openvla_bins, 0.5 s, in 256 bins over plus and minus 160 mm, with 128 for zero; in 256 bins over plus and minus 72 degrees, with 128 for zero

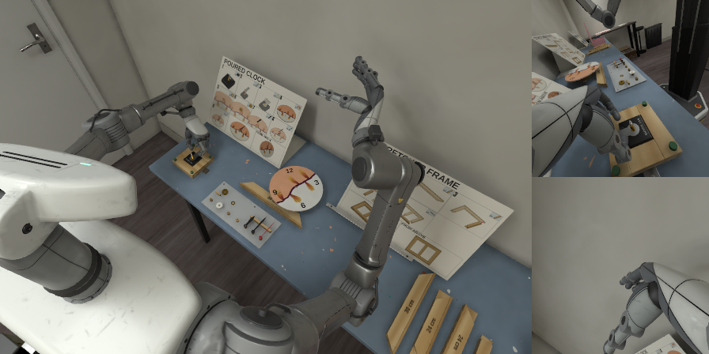R 171 -228 691, -65 -71 28, 76 -59 28, 104, tips 9 -10 133, 25 112 135, 7 113 135, -11 113 131. L -285 -101 1232, -17 74 65, -79 -50 36, 17, tips 16 -27 122, 17 -74 124, 7 -47 80, -11 -44 71. Base. Camera 1004, -1 -57 -82

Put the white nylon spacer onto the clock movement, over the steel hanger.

128 128 128 128 128 128 255 128 128 128 128 128 128 128 128 128 128 128 128 137 132 97 128 117 112 44 128 128 128 128 128 128 128 128 128 128 128 128 128 128 128
